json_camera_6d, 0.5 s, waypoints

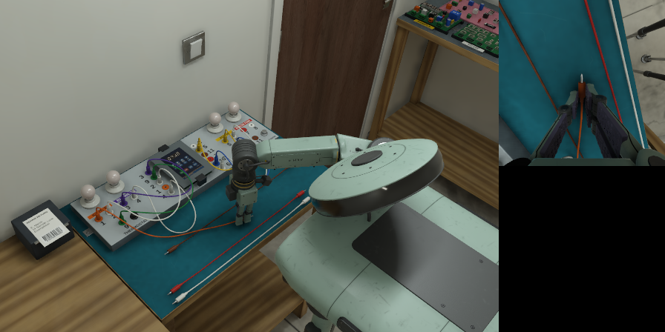R -23 148 1601, -5 71 70, 40 66 -64, 12. Base. Camera 2112, 5 -71 -70
{"arm": {"position": [-0.023, 0.148, 1.601], "rotation": [0.914, -0.253, 0.316, 0.403, 0.656, -0.638], "gripper": 0.012}, "base": [0.000, 0.000, 0.000]}

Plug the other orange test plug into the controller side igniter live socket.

{"arm": {"position": [-0.024, 0.117, 1.573], "rotation": [0.888, -0.283, 0.364, 0.457, 0.641, -0.617], "gripper": 0.010}, "base": [0.000, 0.000, 0.000]}
